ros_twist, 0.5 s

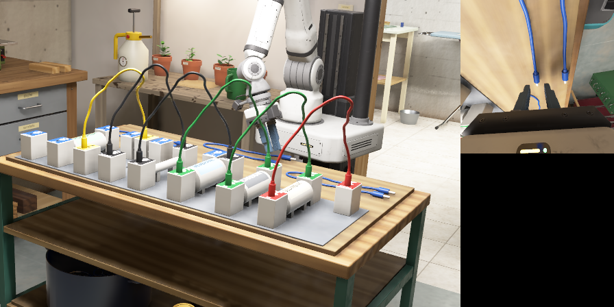R 415 164 923, -3 41 -91, -100 -6 0, 28. Base. Camera 1876 1263 1424, -73 -63 -28, -66 75 6

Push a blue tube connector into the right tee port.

twist: {linear: {x: -0.001, y: 0.001, z: -0.011}, angular: {x: 0.00, y: 0.00, z: 0.00}}
gripper: {position: 0.028}
cmd_vel: {linear: {x: 0.000, y: 0.000}, angular: {z: 0.000}}
